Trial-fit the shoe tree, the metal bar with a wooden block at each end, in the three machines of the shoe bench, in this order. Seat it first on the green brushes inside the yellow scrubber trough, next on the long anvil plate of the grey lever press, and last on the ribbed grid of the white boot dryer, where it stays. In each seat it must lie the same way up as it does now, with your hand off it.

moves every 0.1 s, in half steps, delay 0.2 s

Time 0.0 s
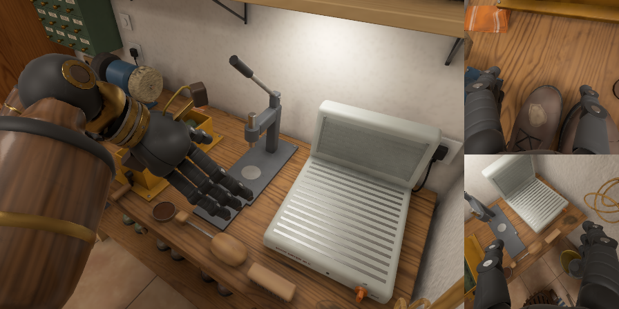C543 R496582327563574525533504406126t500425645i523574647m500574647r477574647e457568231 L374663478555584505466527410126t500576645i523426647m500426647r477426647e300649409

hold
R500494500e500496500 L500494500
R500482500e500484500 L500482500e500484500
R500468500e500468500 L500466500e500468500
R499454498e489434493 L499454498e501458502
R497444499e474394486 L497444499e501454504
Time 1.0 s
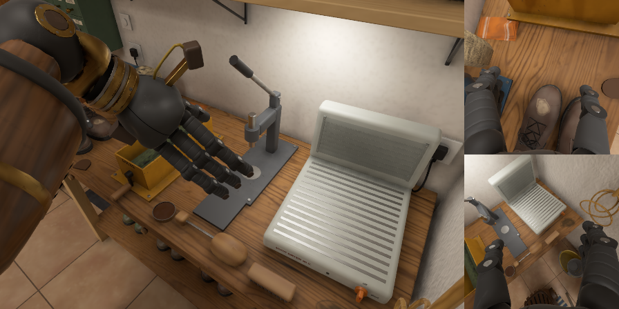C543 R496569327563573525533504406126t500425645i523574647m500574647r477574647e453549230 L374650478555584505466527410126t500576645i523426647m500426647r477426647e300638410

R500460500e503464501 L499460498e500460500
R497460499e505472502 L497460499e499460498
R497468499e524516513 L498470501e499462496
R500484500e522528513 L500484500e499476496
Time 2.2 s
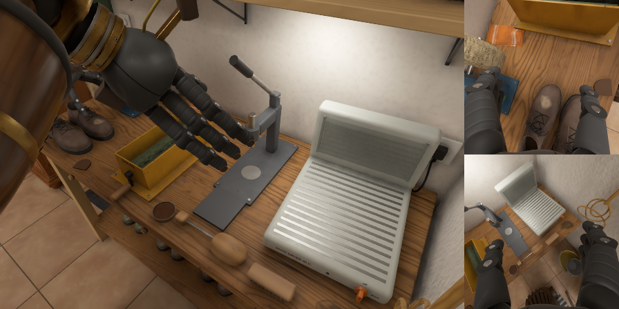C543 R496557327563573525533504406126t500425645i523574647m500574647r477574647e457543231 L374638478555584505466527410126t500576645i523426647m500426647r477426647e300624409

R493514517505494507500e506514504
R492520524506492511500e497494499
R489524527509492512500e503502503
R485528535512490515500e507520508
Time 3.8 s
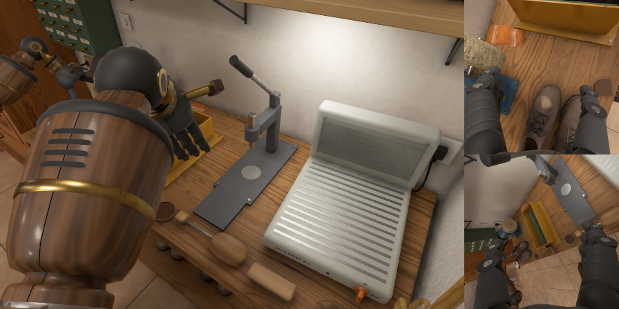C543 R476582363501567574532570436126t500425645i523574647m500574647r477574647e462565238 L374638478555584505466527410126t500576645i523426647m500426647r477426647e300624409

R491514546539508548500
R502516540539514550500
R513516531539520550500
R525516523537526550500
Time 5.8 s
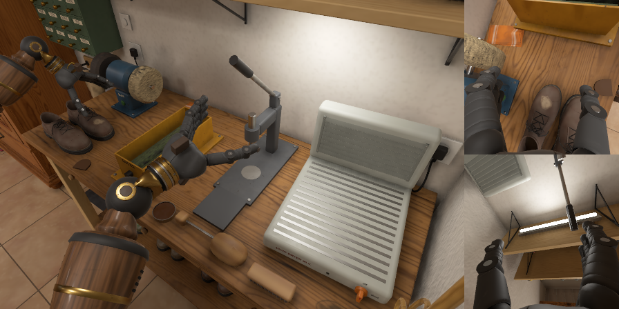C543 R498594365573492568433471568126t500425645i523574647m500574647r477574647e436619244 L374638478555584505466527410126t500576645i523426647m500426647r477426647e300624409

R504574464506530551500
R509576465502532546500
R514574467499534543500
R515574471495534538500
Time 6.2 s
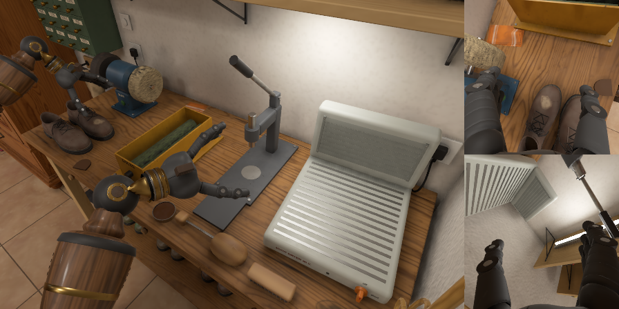C543 R499611357584520550467445577126t500425645i523574647m500574647r477574647e430626248 L374638478555584505466527410126t500576645i523426647m500426647r477426647e300624409

R515572476491534535500
R511570479489532536500
R507564485489530534500
R501560491488528532500
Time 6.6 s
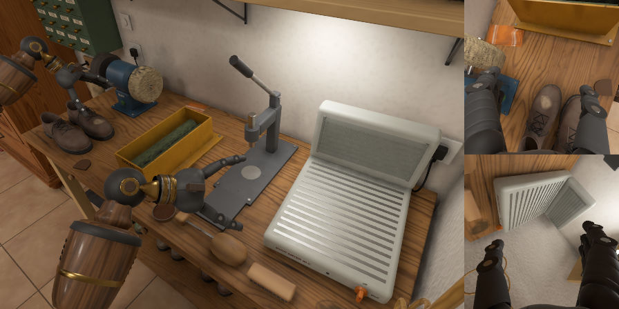C543 R503628350585546527504444583126t500425645i523574647m500574647r477574647e425633259 L374638478555584505466527410126t500576645i523426647m500426647r477426647e300624409

R493556498488524532500
R486550503490520531500
R481544507489518529500
R476538509489516527500
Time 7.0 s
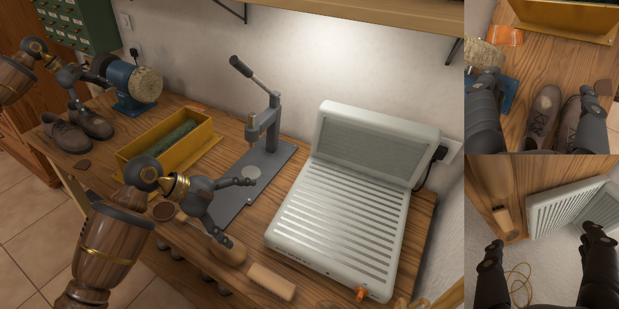C543 R502641349574567507532456584126t500425645i523574647m500574647r477574647e422637273 L374638478555584505466527410126t500576645i523426647m500426647r477426647e300624409

R472532512491512527500
R473526514492510524500
R473520514493508522500
R473516514494506519500
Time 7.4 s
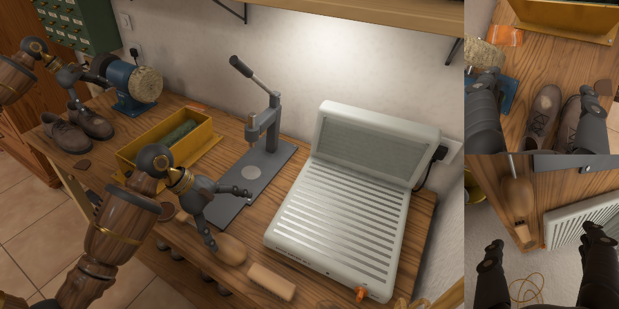C543 R496650351559581494549470582126t500425645i523574647m500574647r477574647e421638286 L374638478555584505466527410126t500576645i523426647m500426647r477426647e300624409

R475512513495506517500
R479508512495504515500
R483506511496502512500
R488504507497502510500
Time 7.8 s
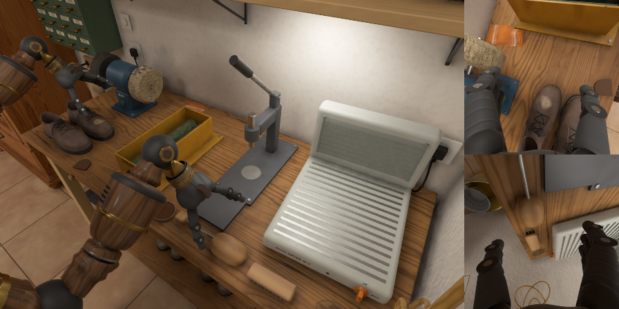C543 R491654353547587487556481581126t500425645i523574647m500574647r477574647e420638295 L374638478555584505466527410126t500576645i523426647m500426647r477426647e300624409

R491502505498502505500
R494500502
hold
hold
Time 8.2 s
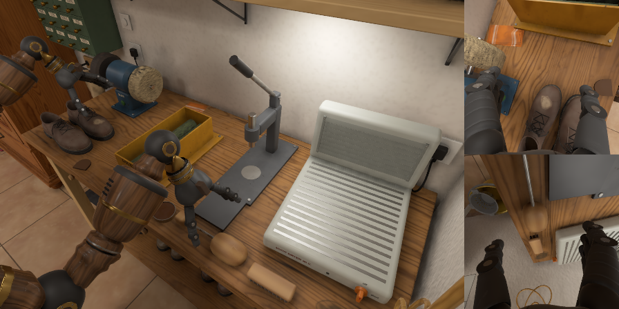C543 R488655355542590485558487580126t500425645i523574647m500574647r477574647e419637299 L374638478555584505466527410126t500576645i523426647m500426647r477426647e300624409

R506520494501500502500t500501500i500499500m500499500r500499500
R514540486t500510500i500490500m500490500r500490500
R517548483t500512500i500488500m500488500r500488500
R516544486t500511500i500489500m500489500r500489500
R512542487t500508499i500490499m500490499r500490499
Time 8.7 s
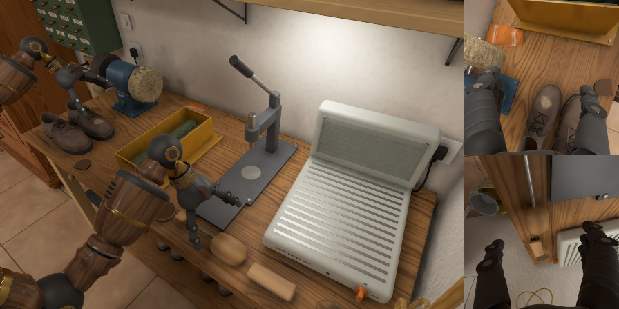C543 R489659354541590485558487580126t500427645i523571647m500571647r477571647e420637297 L374638478555584504466527410126t500576645i523426647m500426647r477426647e300624409

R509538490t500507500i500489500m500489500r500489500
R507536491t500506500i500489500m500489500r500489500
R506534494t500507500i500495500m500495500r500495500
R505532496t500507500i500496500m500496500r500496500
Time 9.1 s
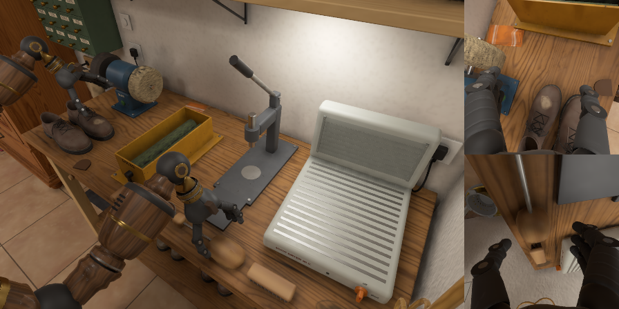C543 R492668351541590485558487580099t500439645i523556647m500556647r477556647e420638293 L374638478555584505466527410126t500576645i523426647m500426647r477426647e300624409

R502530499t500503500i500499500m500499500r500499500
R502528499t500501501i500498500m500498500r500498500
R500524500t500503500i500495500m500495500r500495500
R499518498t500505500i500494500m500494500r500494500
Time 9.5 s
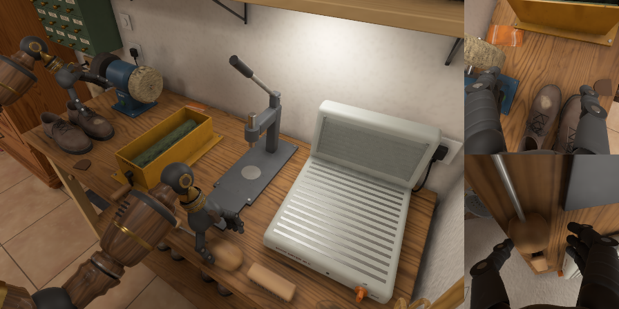C543 R493675350541590485558487580088t500444645i523550647m500550647r477550647e419638291 L374638478555584505466527410126t500576645i523426647m500426647r477426647e300624409

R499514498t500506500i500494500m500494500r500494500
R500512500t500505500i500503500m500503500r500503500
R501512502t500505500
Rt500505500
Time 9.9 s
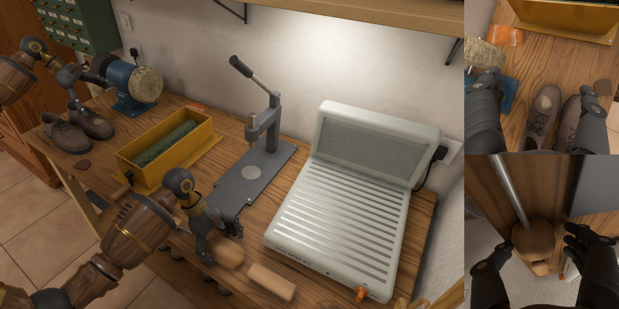C543 R493679350541590484558488580082t500445645i523545647m500545647r477545647e418639291 L374638478555584505466527410126t500576645i523426647m500426647r477426647e300624409

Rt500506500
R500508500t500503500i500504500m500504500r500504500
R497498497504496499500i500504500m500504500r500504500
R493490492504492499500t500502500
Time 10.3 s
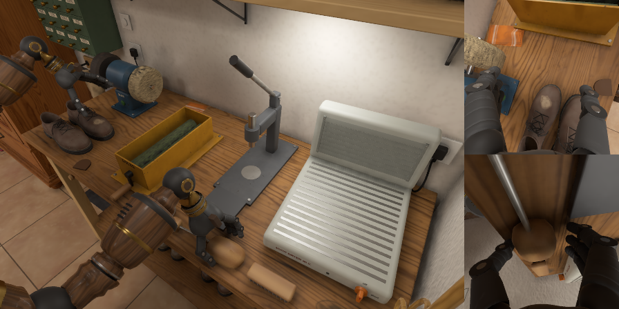C543 R493679350540590483558489580085t500446645i523549647m500549647r477549647e418639292 L374638478555584505466527410126t500576645i523426647m500426647r477426647e300624409

R490488491504492499500
R488494491502492499500t500498501
R490504497i500501500m500501500r500501500
R496512499t500498500
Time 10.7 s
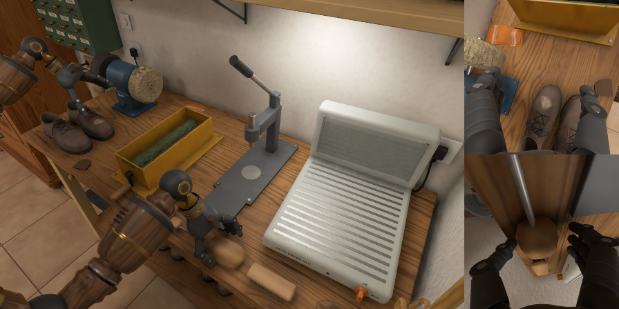C543 R492678349541590486555488583086t500448645i523552647m500552647r477552647e417639288 L374639478555584504466527410126t500576645i523426647m500426647r477426647e300624409

hold
R500502500500498500500t500499500
Rt500499500
hold
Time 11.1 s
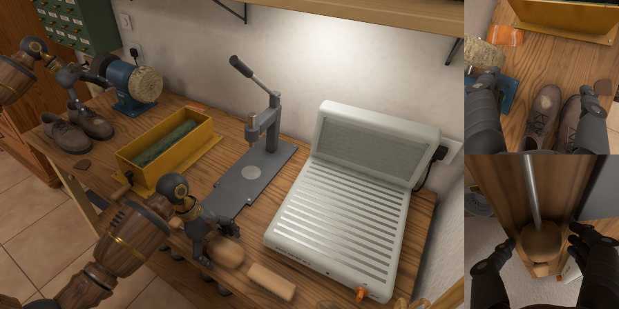C543 R491679348542590488553487584089t500446645i523553647m500553647r477553647e416640287 L374638478555584505466527410126t500576645i523426647m500426647r477426647e300624409

hold
hold
Rt500505500i500496500m500496500r500496500
hold
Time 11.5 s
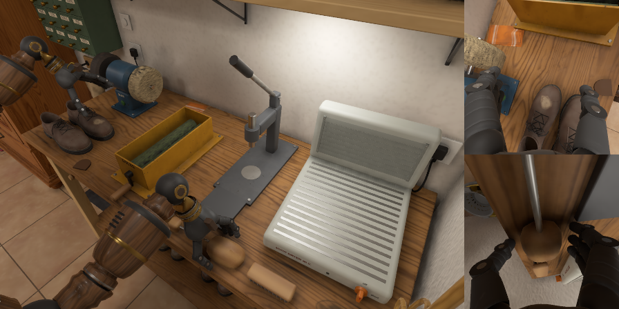C543 R491679348542590488552487584090t500445645i523553647m500553647r477553647e416640287 L374638478555584505466527410126t500576645i523426647m500426647r477426647e300624409

Ri500496500m500496500r500496500
Rt500499500i500496500m500496500r500496500
Rt500499500i500496500m500496500r500496500
Ri500495500m500495500r500495500
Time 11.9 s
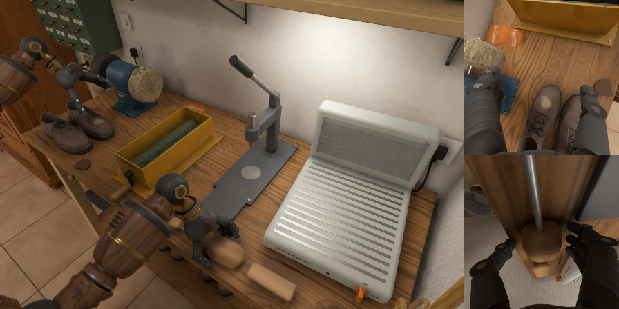C543 R490679348542590488552487584084t500447645i523549647m500549647r477549647e416640287 L374638478555584505466527410126t500576645i523426647m500426647r477426647e300624409

Ri500495500m500495500r500495500
Ri500495500m500495500r500495500
Ri500495500m500495500r500495500
Ri500495500m500495500r500495500
Ri500495500m500495500r500495500
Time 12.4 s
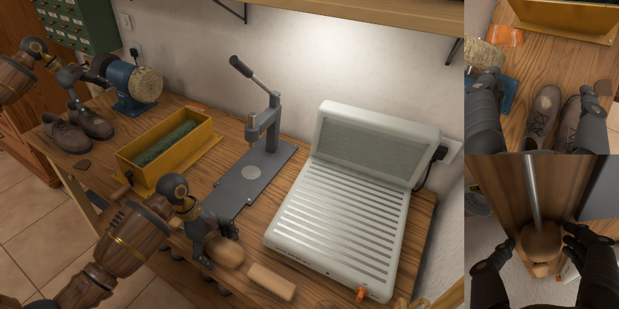C543 R491679348542590488552487584079t500446645i523543647m500543647r477543647e416640287 L374638478555584504466527410126t500576645i523426647m500426647r477426647e300624409

Ri500495500m500500499r500495500
Ri500495500m500501500r500495500
Ri500495500r500495500
Ri500495500r500495500
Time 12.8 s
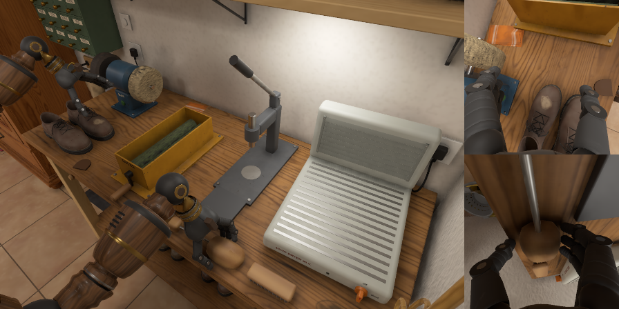C543 R491679348542590488552487584076t500446645i523539647m500539647r477538647e416640287 L374638478555584504466527410126t500576645i523426647m500426647r477426647e300624409

Ri500495500r500499500
Ri500495500r500501500
Ri500495500
Ri500495500
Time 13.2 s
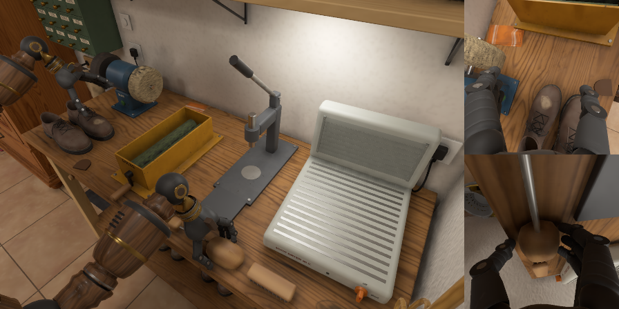C543 R491679348542590488552487584077t500446645i523535647m500541647r477534647e416640287 L374638478555584504466527410126t500576645i523426647m500426647r477426647e300624409

Ri500494500
hold
R499502498t500505500i500499500r500499500
Rt500512500i500496499m500496500r500496499
Rt500519499i500493498m500492499r500492498
Rt500523499i500489498m500490499r500491498
Rm500493499
R504494505
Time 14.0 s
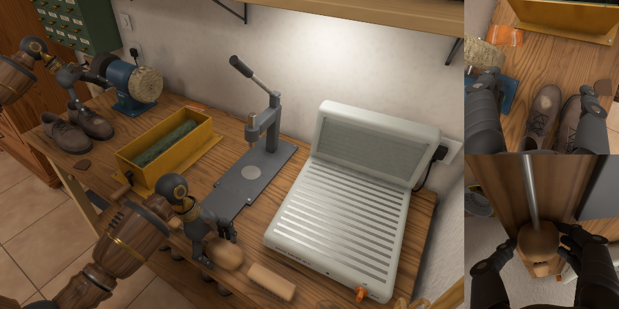C543 R490679348542590488552487584072t500449645i523533647m500538647r477532646e416640286 L374638478555584505466527410126t500576645i523426647m500426647r477426647e300624409

R505482507
R503464509i500494499
R497452510499496498500t500520498i500489498m500492499r500491499
R490444519500490500500t500518498i500487498r500489499
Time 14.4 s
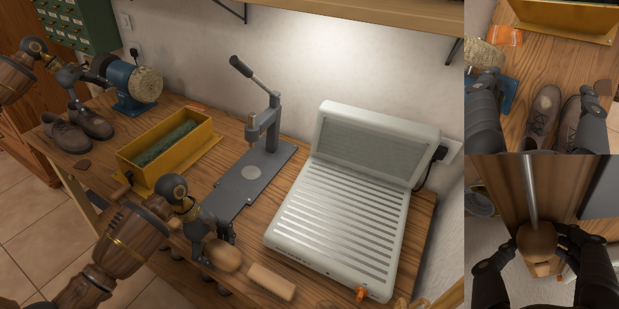C543 R490678348541590488552487584064t500453645i523530646m500534646r477530646e416640286 L374638478555584505466527410126t500576645i523426647m500426647r477426647e300624409

R482442532500484500500m500490499
R475444549500478500500i500487497
R470444564500470500500
R466446572500466500500
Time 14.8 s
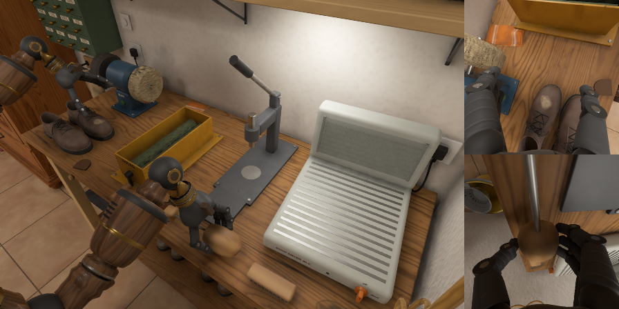C543 R488667352543590491546487588063t500454645i523531647m500535646r477530646e417639290 L374638478555584505466527410126t500576645i523426647m500426647r477426647e300624409

R464448577500464500500
R464452577500464500500
R465456579500464500500
R463462581500464500500
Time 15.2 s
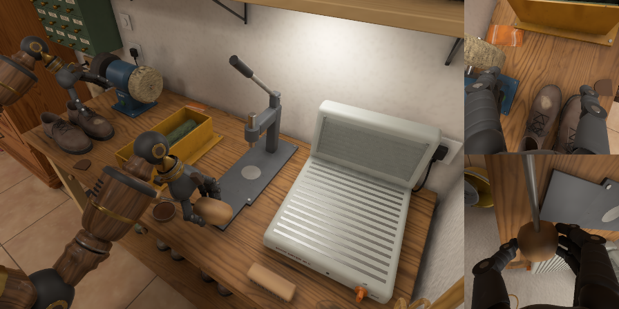C543 R481655368544590502523487596063t500454645i523530647m500534647r477529647e412639303 L374638478555584505466527410126t500576645i523426647m500426647r477426647e300624409

R465470581500466500500
R469478573500470500500
R475484560502476499500
R483488540503484501500
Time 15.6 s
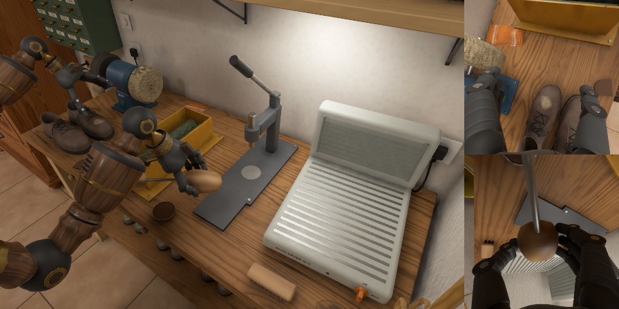C543 R474647386542590513497487599063t500454645i523530647m500534647r477529647e405636317 L374638478555584505466527410126t500576645i523426647m500426647r477426647e300624409

hold
R499498503500498500500
hold
hold
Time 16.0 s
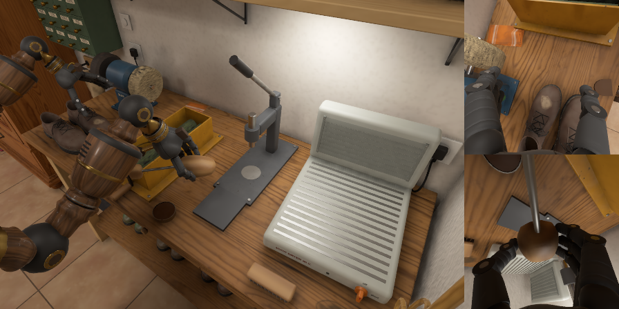C543 R470645395539590519484487598063t500454645i523530647m500534647r477529647e402634323 L374638478555584504466527410126t500576645i523426647m500426647r477426647e300624409

L500500500
R499496498e503506503 L500506500e500508500
Re505512507 L500514500e500516500
Re508518510 L499522498e500524500
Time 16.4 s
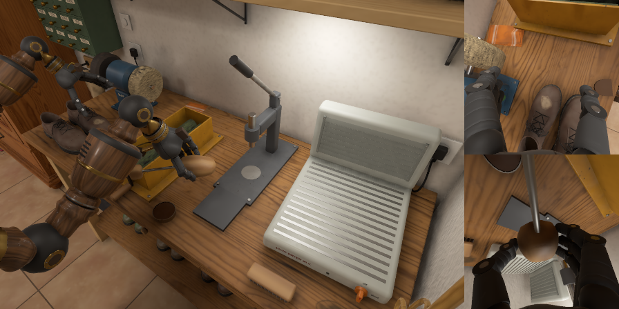C543 R470645395539590518484487598063t500454645i523530647m500534647r477529647e402634323 L374639478555584505466527410126t500576645i523426647m500426647r477426647e300624409

Re509520512 L500528500e500530500
Re509524514 L500534500e500534500
Re510526516 L500536500e500538500
Re511526517 L499536498e500540500
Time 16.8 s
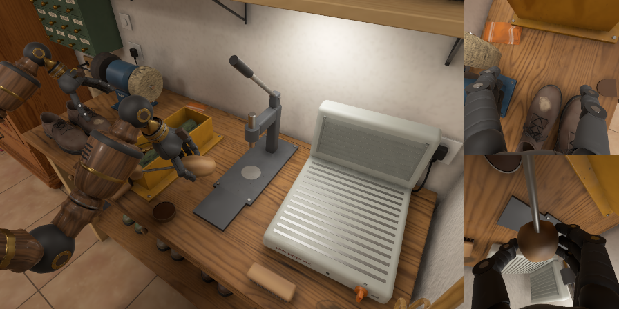C543 R470645395539590519484487598063t500454645i523530647m500534647r477529647e403637325 L374644478555584505466527410126t500576645i523426647m500426647r477426647e300629409

R500498500e511526517 L499536498e500538500
Re512522517 L498534501e500536500
Re509520514 L498532501e500532500
Re509518512 L500526500e500528500
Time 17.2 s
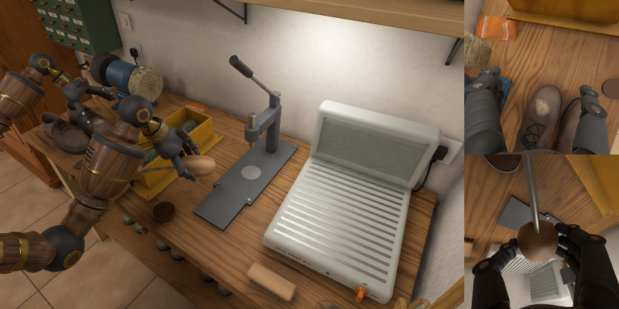C543 R470645395539590519484487598063t500454645i523530647m500534647r477529647e405643328 L374653478555584504466527410126t500576645i523426647m500426647r477426647e300637409

R499500498e507514508 L499520498e500522500
Re504508505 L499510498e500514500
hold
L500500500
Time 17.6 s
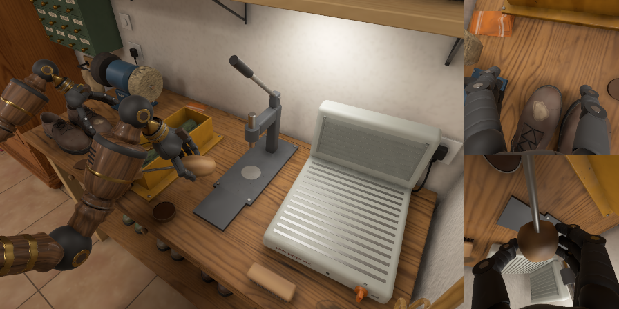C543 R470645395539590519484487598063t500454645i523530647m500534647r477529647e407647331 L374658478555584504466527410126t500576645i523426647m500426647r477426647e300643409

hold
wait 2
R493498517500494500500
R484496538500486500500
R476494558500478500500
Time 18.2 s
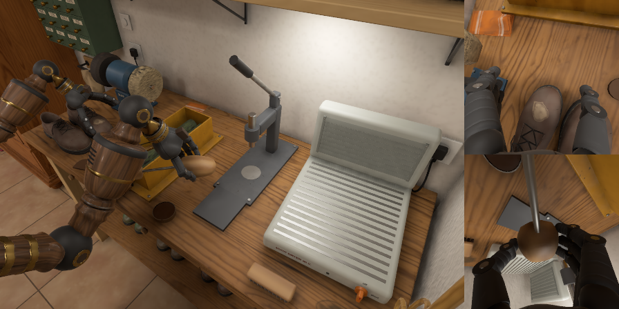C543 R470645395540590519484487598063t500454645i523530647m500534647r477529647e407648331 L374658479555584505466527410126t500576645i523426647m500426647r477426647e300644410

R471494572500472500500
R468494582500468500500
R467496586502468499500
R467496591502466499500
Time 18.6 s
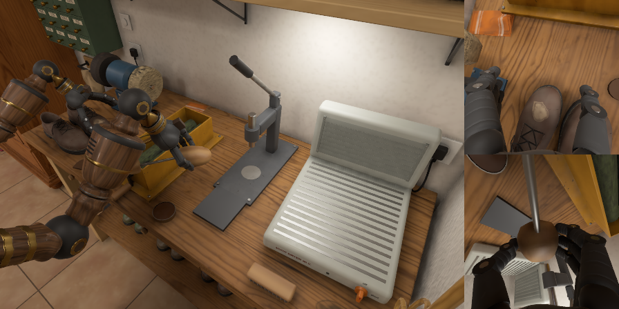C543 R465644407536590524469487594063t500454645i523530647m500534647r477529647e404644338 L374658478555584505466527410126t500576645i523426647m500426647r477426647e300644410

R465494591502466499500
R467494591500466500500
R467494591501466502500
R467494591503466501500
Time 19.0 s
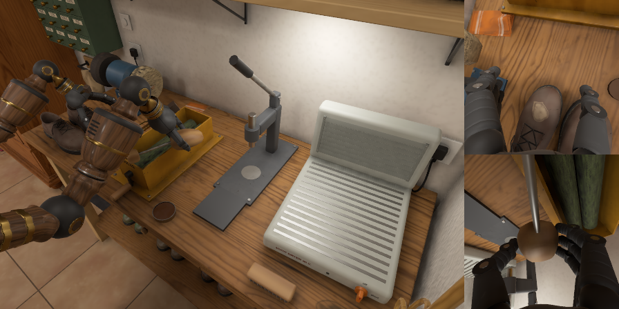C543 R458644426529590532447487584063t500454645i523530647m500534647r477529647e401637346 L374658478555584505466527410126t500576645i523426647m500426647r477426647e300644409

R469496590502466499500
R477500589502470499500
R486504586503474501500
R504510569503484501500
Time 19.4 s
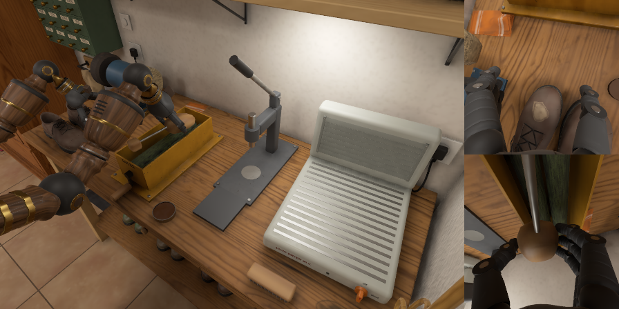C543 R450643447520590538427487568063t500454645i523530647m500534647r477529647e403626355 L374658478555584505466527410126t500576645i523426647m500426647r477426647e300644409

R517514547502492499500
R516510522
hold
hold
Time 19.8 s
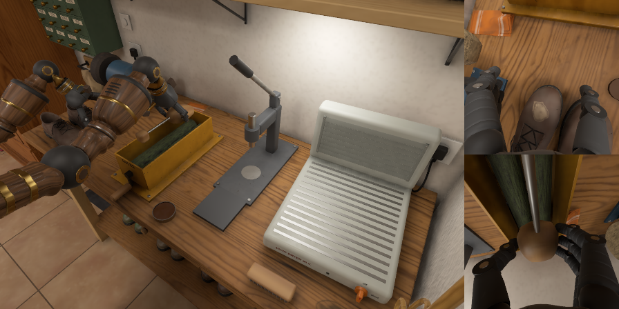C543 R450646462515590541419487557063t500454645i523530647m500534647r477529647e409611361 L374659479555584505466527410126t500576645i523426647m500426647r477426647e300644409

Rt500519498m500492499r500490497
R500500500
hold
R502506499
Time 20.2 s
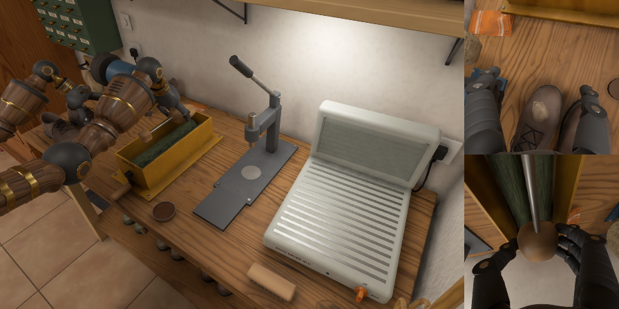C543 R451646463515590542419487557063t500454645i523530647m500534647r477529646e409610361 L374658478555584505466527410126t500576645i523426647m500426647r477426647e300644409

R501520497500498500500
R501534497
R501538497498496501500
R501536497
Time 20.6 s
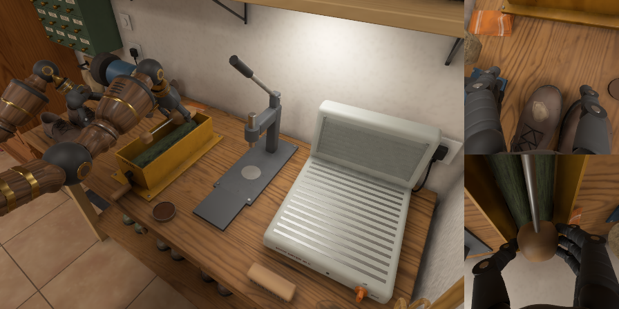C543 R451648463515590542419487557063t500454645i523530647m500534647r477529646e410611361 L374658478555584504466527410126t500576645i523426647m500426647r477426647e300644409

R502530499
R499526498
R499522498
R499520498
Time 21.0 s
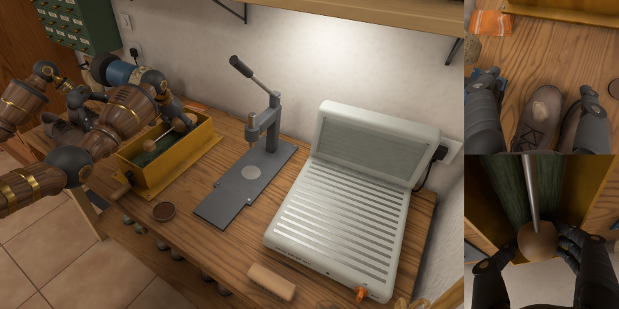C543 R451657463513590541418487555063t500454645i523530647m500534647r477529646e410612360 L374658479555584505466527410126t500576645i523426647m500426647r477426647e300644409

R500516500
R500510500
hold
R499500498
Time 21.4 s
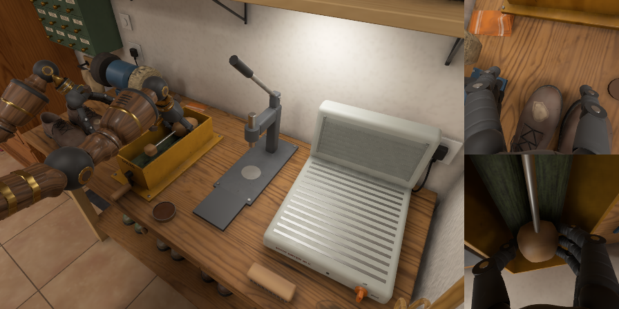C543 R451661463514590541418487555063t500454645i523530647m500534647r477529646e410613360 L374658478555584505466527410126t500576645i523426647m500426647r477426647e300644409

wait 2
Rt500510500i500494499m500496500r500495499
Rt500499500i500499500m500499500r500499500
Rt500498500i500501500m500501500r500501500
Rt500497500i500503500m500503500r500503500
Rt500497500i500504500m500504500r500504500
Rt500493500i500512500m500511500r500513500
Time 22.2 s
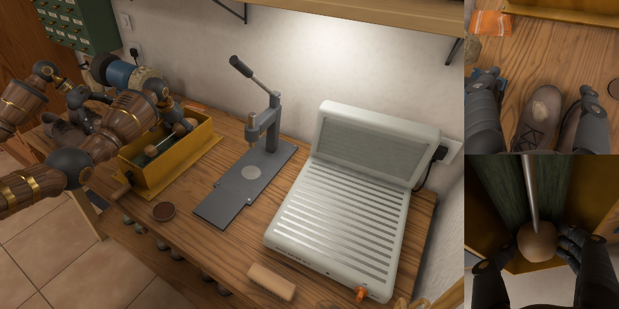C543 R451662463513590541418487555066t500451645i523531647m500535647r477530646e410613359 L374658478555584505466527410126t500576645i523426647m500426647r477426647e300644409

Rt500493500i500514500m500510500r500515501
Rt500493500
Rt500493499i500508499m500508499
Ri500509499m500509499
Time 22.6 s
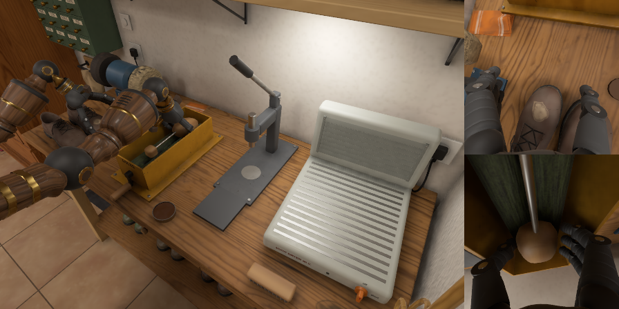C543 R451662463514590541418487555075t500448645i523540647m500541647r477540646e410613360 L374658479555584504466527410126t500576645i523426647m500426647r477426647e300644409

Rt500493498i500510499m500510499
Rt500492498i500511499m500511499
R500496500t500491498i500513499m500512499
R500494500t500490498i500514499m500513499
R500486500t500489497i500515499m500514499
R500472500t500487497i500515498m500514499
R498454501t500487497i500516498m500515499
